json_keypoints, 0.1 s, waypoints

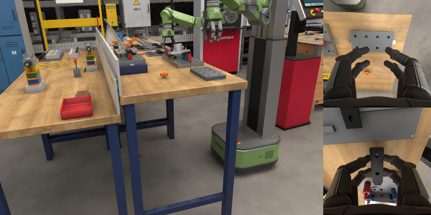R 548 -251 931, 0 10 -100, -100 5 0, 23, tips 19 -19 145, 18 20 146, -18 20 145, -18 -19 145. L 528 414 1070, 0 0 -100, 0 100 0, 36, tips 19 26 147, 18 -26 147, -18 -26 146, -18 26 146. Base. Camera 1121 1596 1225, -24 -90 -37, -96 27 -4
{"right": {"points": [547.6, -263.1, 1050.2, 569.8, -252.5, 930.8, 526.7, -250.4, 930.8], "thumb": [18.5, -19.5, 145.2], "index": [18.4, 19.6, 145.5], "middle": [-18.4, 19.8, 145.3], "ring": [-18.4, -19.4, 145.3]}, "left": {"points": [527.6, 413.8, 1189.5, 527.7, 441.9, 1069.5, 527.8, 385.9, 1069.5], "thumb": [18.6, 26.0, 146.9], "index": [18.4, -26.0, 146.7], "middle": [-18.4, -26.1, 146.3], "ring": [-18.4, 25.6, 146.4]}, "base": [0.0, 0.0, 0.000]}

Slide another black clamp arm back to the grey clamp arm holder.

{"right": {"points": [543.8, -296.5, 1052.6, 558.8, -286.2, 933.1, 530.5, -284.9, 933.0], "thumb": [18.5, 8.4, 130.8], "index": [18.4, -21.7, 120.9], "middle": [-18.4, -20.4, 121.5], "ring": [-18.4, 20.8, 121.5]}, "left": {"points": [527.9, 413.3, 1188.8, 527.9, 441.3, 1068.9, 527.6, 386.0, 1068.7], "thumb": [18.5, 25.2, 146.3], "index": [18.4, -24.9, 146.1], "middle": [-18.4, -25.9, 146.5], "ring": [-18.4, 24.9, 146.1]}, "base": [0.3, 0.1, 0.000]}
